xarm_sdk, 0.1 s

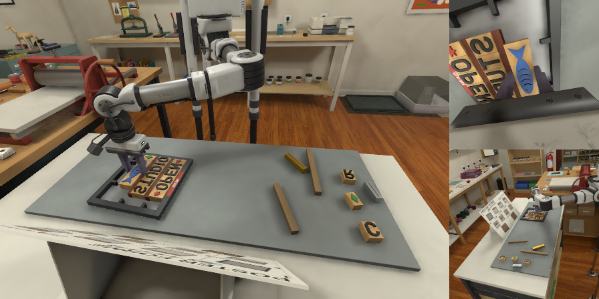R 726 -169 44, 0 0 -100, -8 -100 0, 41. Base. Camera 1160 203 469, -79 -16 -59, -17 98 -4
arm.set_servo_cartesian([725.7, -169.1, 44.0, 179.8, -0.2, -4.5])
arm.set_gripper_position(319)
base.move(0.0, 0.0, 0.0)

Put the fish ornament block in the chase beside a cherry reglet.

arm.set_servo_cartesian([724.7, -169.6, 43.3, 179.8, -0.2, -4.6])
arm.set_gripper_position(435)
base.move(-0.1, 0.0, 0.0)
